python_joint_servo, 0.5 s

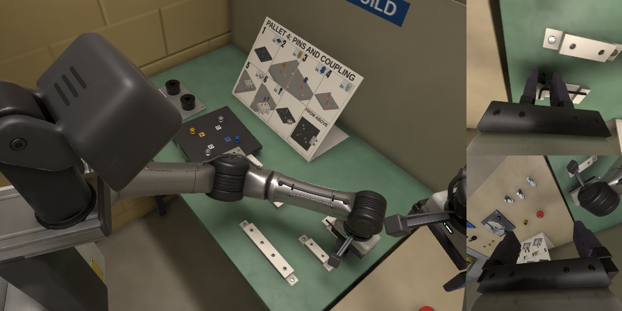R joints 107 12 -93 62 -76 99 -129, 624 -55 345, 0 0 -100, 0 100 0, 94. L joints 60 12 -57 62 52 -96 61, 639 97 28, 0 0 -100, -37 93 0, 24. Torso joints 376. Base. Camera 258 -191 847, 17 62 -77, 96 -27 0
right.servo_j([1.870, 0.215, -1.620, 1.085, -1.318, 1.720, -2.259])
right.gripper.move(0.094)
left.servo_j([1.051, 0.206, -0.996, 1.081, 0.912, -1.681, 1.067])
left.gripper.move(0.024)
torso.move(0.376)
base.move(0.000, 0.000, 0.000)

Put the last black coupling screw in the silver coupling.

left.gripper.move(0.000)
